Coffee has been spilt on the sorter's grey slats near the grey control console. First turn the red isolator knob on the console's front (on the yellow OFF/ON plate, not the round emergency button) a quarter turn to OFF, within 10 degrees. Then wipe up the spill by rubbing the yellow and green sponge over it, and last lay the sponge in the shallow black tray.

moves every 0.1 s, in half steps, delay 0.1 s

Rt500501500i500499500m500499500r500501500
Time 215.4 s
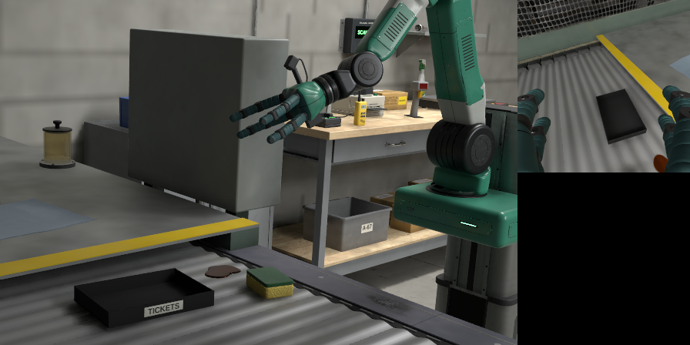C512 R501552610418543461462511592126t518426647i518574647m482574647r482426647e598474666

R500508517503500500500t500512500i500488500m500488500r500512500
R500520547504500501500
R500534584506500499500t500511499i500489499m500489499r500511499
R499546612507500498500t500507499i500490499m500490499r500510499
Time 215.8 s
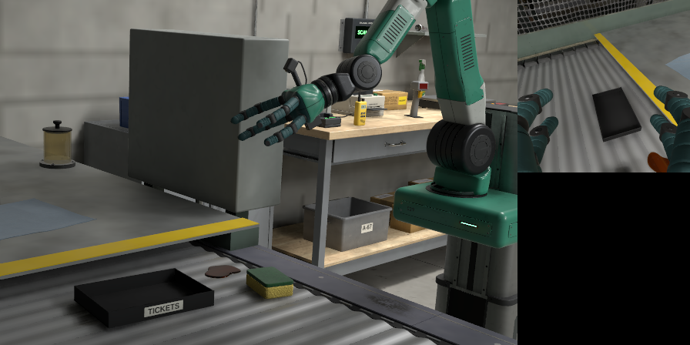C512 R501554615418543462462509592109t518437647i518563647m482563647r482437647e597474667

R500552627506500495500t500506500i500489500m500489500r500511500
R502554631506500492500t500505500i500488500m500488500r500512500
R504554632503500490500t500506500i500488500m500488500r500512500
R507554632501498488500t500507500i500488500m500488500r500512500
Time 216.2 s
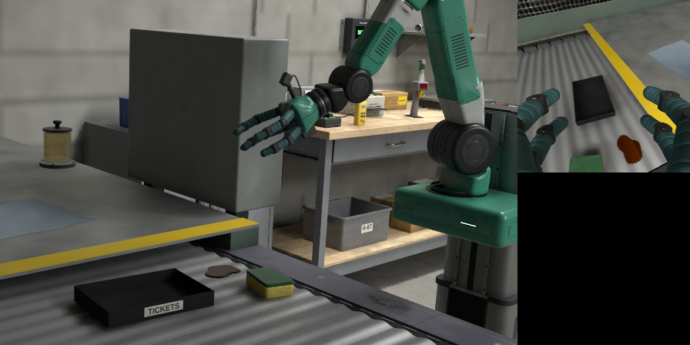C512 R501564640420548464462507592089t518445647i518550647m482550647r482450647e595474674

R514554632498500486500t500508500i500488500m500488500r500512500
R520550631496500485500t500509500i500495500m500495500r500505500
R530546631494502485500t500509500i500495500m500495500r500505500
R538540630489502484500t500509500i500496500m500496500r500504500
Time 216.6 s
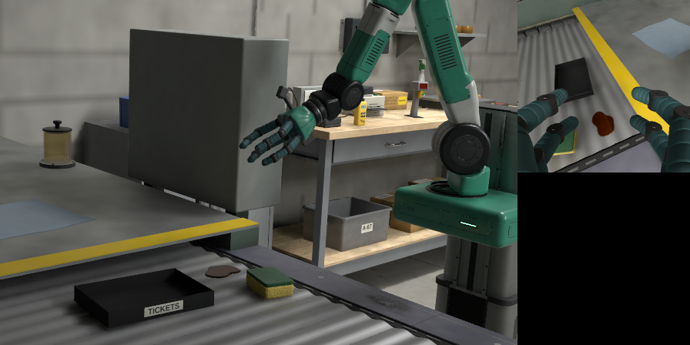C512 R504575668425554462463513592067t518456646i518539647m482539647r482461647e588475687

R548538630484502485500t500501500i500498500m500498500r500502500
R556534629479504485500t500510499i500482497m500482497r500518497
R563530626475504487500t500505500i500499500m500499500r500501500
R565526623471504489500t500513498i500484497m500484497r500516497
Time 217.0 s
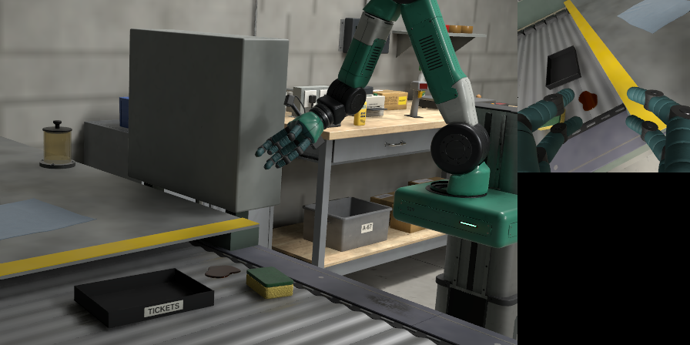C512 R513582690429556457466527590050t518463646i518530646m482530646r482470646e586478699

R570524624467500488500t500500501i500507501m500507501r500493501
R574524625467498488500
R575520623468494489500
R577518622471490489500t500498500
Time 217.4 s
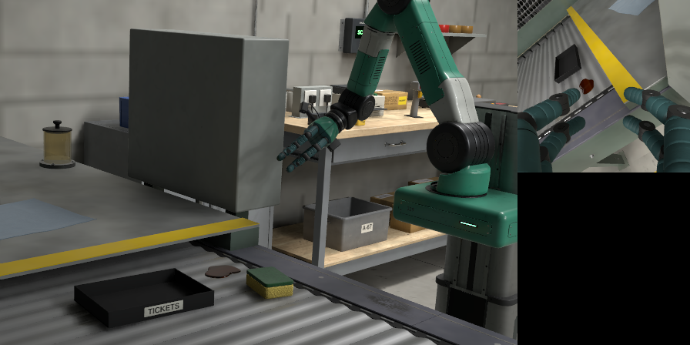C512 R527586714433551445469548582050t518466647i518532646m482532646r482468646e587484721

R569518626477484488500
R559520628482480487500
R538522633487480490500
R516526639489482494500
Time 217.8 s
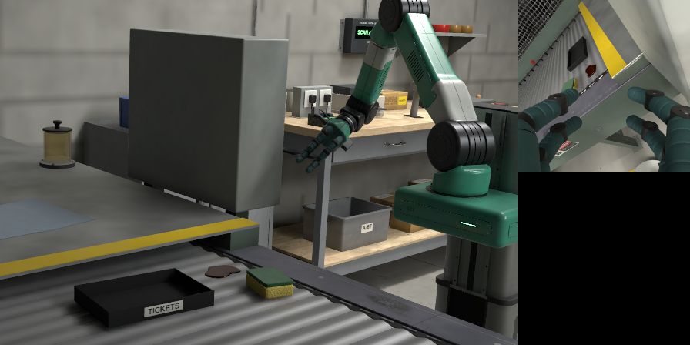C512 R541590741445546430465564569054t518465647i518534646m482534646r482465646e593498746

R486530639488488503500
R458534631485496514500
R440534615484502525500
R430534598483506532500
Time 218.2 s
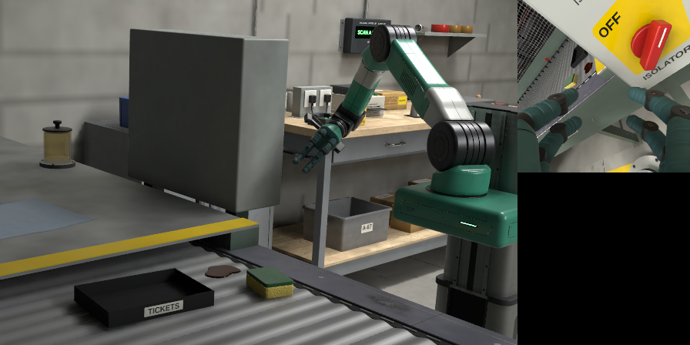C512 R537595764447537424459568561054t518465647i518535646m482535646r482465646e590515759

R434528573484506535500
R443522553486506532500
R460514530491506523500
R479506515
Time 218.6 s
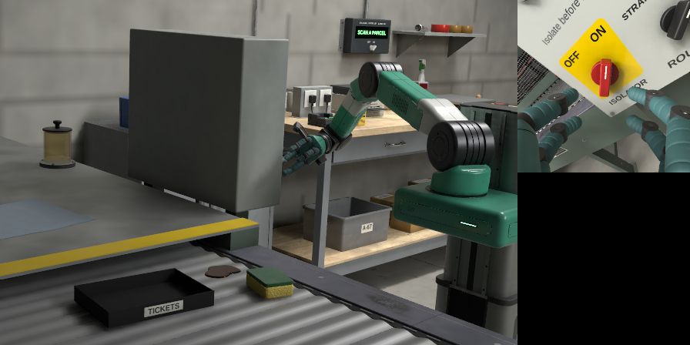C512 R526599777439518423448564556054t518465647i518535646m482535646r482465646e586539770

hold
hold
R498500499
hold
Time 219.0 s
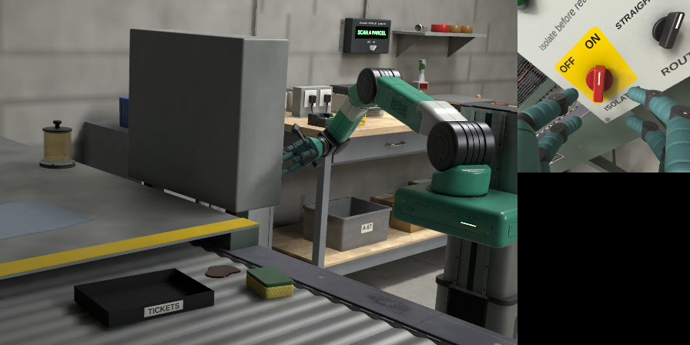C512 R525600778438515423447564556054t518465647i518535646m482535646r482465646e585544771

Rt500501500i500499500m500499500r500501500
R490500487496504502500t500512500i500488500m500488500r500512500
R477500468488512503500
R464502451482518504500t500512500i500488500m500488500r500512500
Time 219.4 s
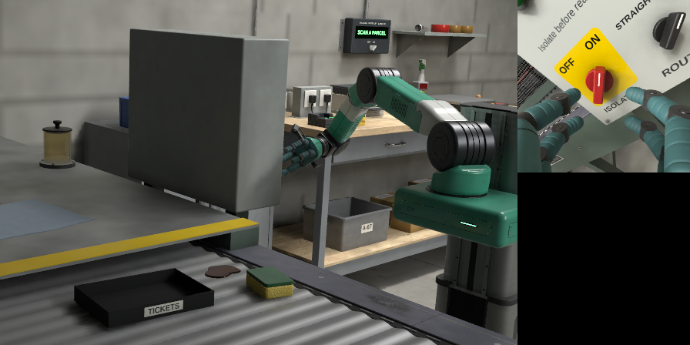C512 R523600776435512425448565555037t518474647i518527647m482527647r482473647e585542770

R462502447479520505500t500512500i500488500m500488500r500512500
R466502455482516504500t500512500i500488500m500488500r500512500
R474500468486512502500t500506498i500492498m500492498r500508498
R483500482492508501500t500516492i500476489m500476489r500524489
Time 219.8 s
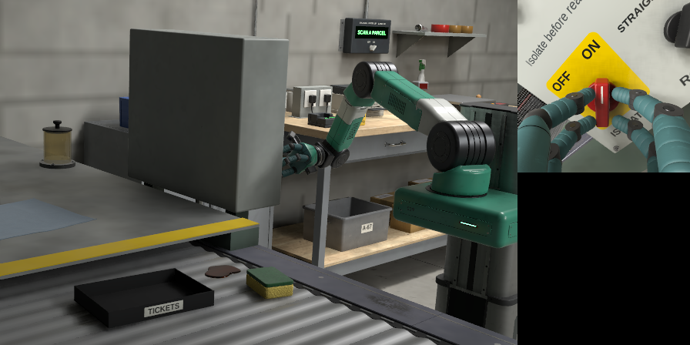C512 R516599767427502432452570553014t518485647i518515646m482515646r482484647e581539768

R490502490t500526485i500465478m500465478r500536478
Rt500528483i500462475m500462475r500539474
Rt500531481i500459471m500459471r500542471
Rt500531480i500458470m500458470r500542470
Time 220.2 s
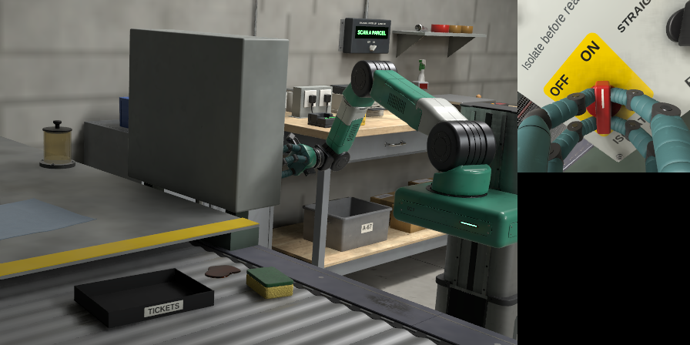C512 R515599766426500433453571553010t518487645i518512645m482512644r482487644e581539767

R497502498505498504500r500542470
R495502496523498519500
R495502496543498539500
R497502498568500560500
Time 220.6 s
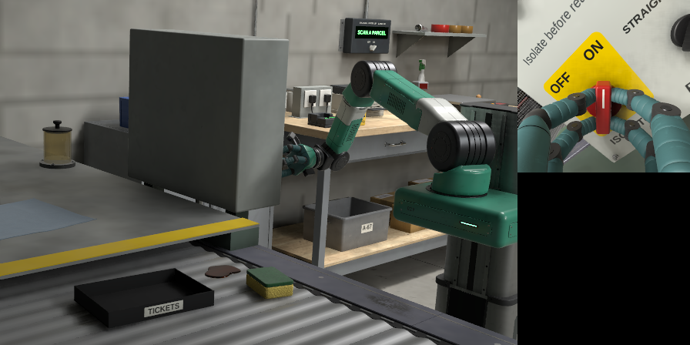C512 R515599766426500433448562558009t519488644i518513644m482512644r482486644e581539767

R497500498582500574500
R497500498594500582500
R497500498594498585500
R497500498596498586500
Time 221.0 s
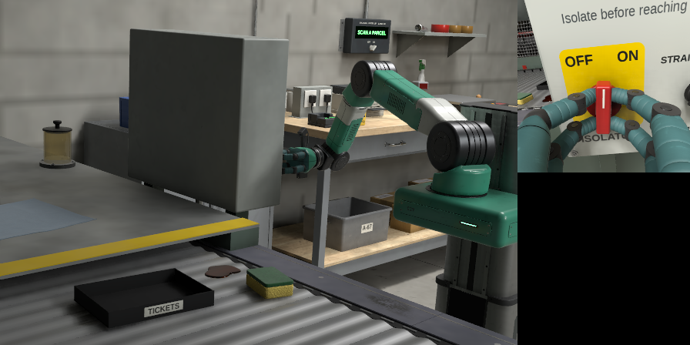C512 R515600766426500433433496574009t519488644i518513645m482512644r482486644e581539767

R498502496591498582500
R498502496579500571500
R498502496562500554500t500530482i500457469
R498502496536500532500
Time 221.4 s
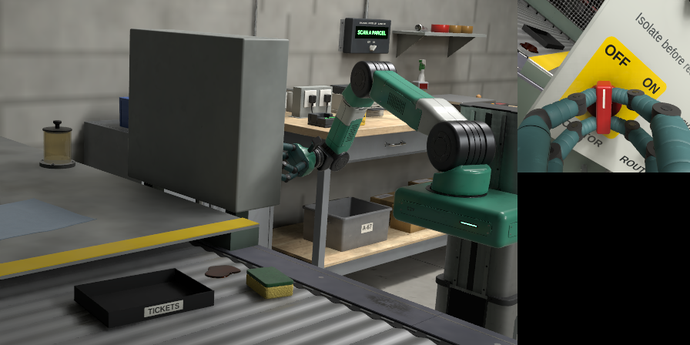C512 R515599767426500433453430553009t519488644i518513645m482512644r482487644e581539767

hold
R498502496506498505500
hold
Rt499526484i500457471m500461473r500543471
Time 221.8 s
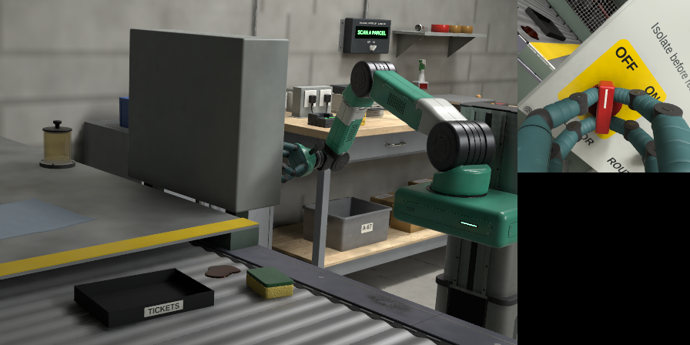C512 R515599767426500433459422546009t519490644i518515645m482511644r482486645e581539767

R503500500t499513493i500476489m500479489r500523489
R509500504t500499500i500499500m500500501r500501500
R520498513505498504500t500498500i500502500m500502500r500498500
R537494520505494506500t500496500i500503500m500504500r500497500
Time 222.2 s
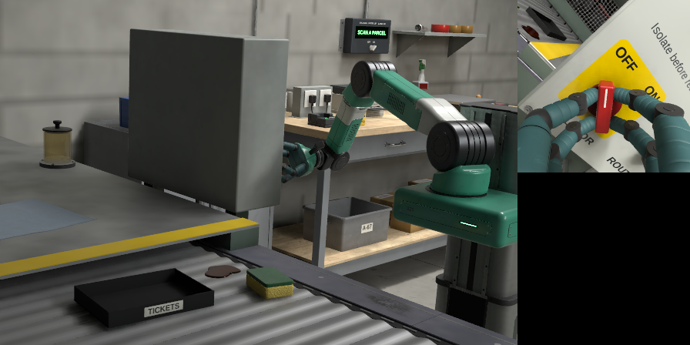C512 R516600767426500433459421546013t519488644i518517646m482513645r482484645e581539768

R554478511506486509500t500487501i500510500m500513500r500489500
R566462489508476513500t500474502i500524500m500527501r500475501
R574450458509468514500t500465502i500534501m500536501r500466501
R586450434509460512500t499461502i500539501m500540501r500461501
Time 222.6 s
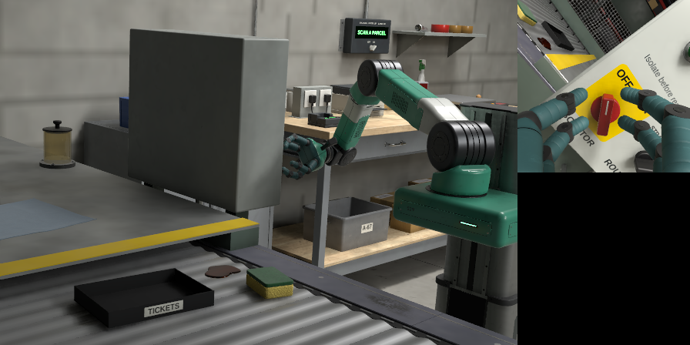C512 R526595767433498425459417538046t519470646i518532646m482530646r482469646e585538769

R586466414506460502500t499463500i500535500m500538500r500465500
R576490397506464489500t500475499i500524499r500475499
R554510381507470478500t500487499
R531516371510476470500
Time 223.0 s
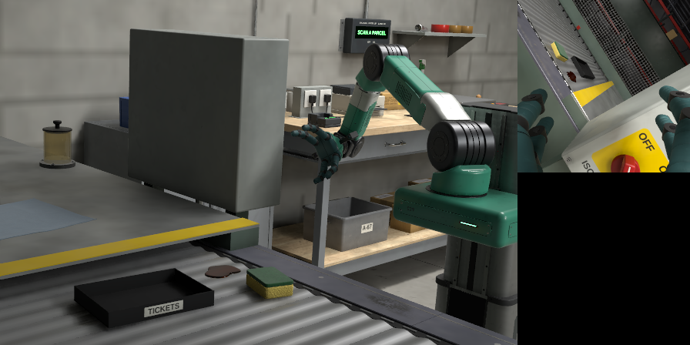C512 R544590746455504411449417523126t519426646i518573647m482573647r482427647e587524764

R504516366513480465500
R482514362519484461500t500501500
R467510363523488462500
R460508366526490462500
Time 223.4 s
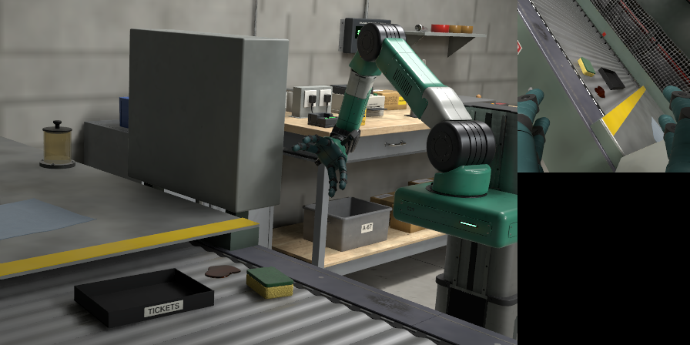C512 R543593724466520408431428510126t519426647i518574646m482574646r482426646e582514755

R457510366525492463500
R457512366525494463500
R459514367523492465500
R458516369521490465500
